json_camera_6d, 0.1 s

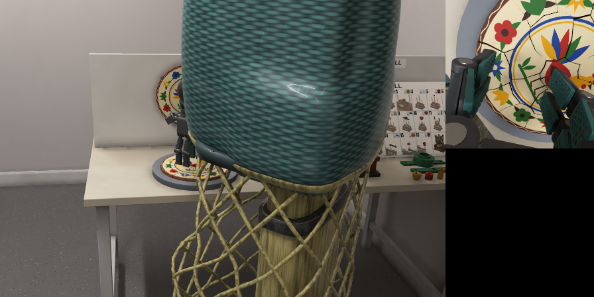R -111 30 1655, -5 93 36, 52 -29 81, 64. Base. Camera 711, 4 -93 -36
{"arm": {"position": [-0.111, 0.030, 1.655], "rotation": [-0.854, -0.226, 0.468, 0.518, -0.287, 0.806], "gripper": 0.064}, "base": [0.000, 0.000, 0.000]}

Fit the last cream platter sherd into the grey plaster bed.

{"arm": {"position": [-0.128, -0.005, 1.623], "rotation": [-0.854, -0.225, 0.468, 0.517, -0.290, 0.805], "gripper": 0.088}, "base": [0.000, 0.000, 0.000]}
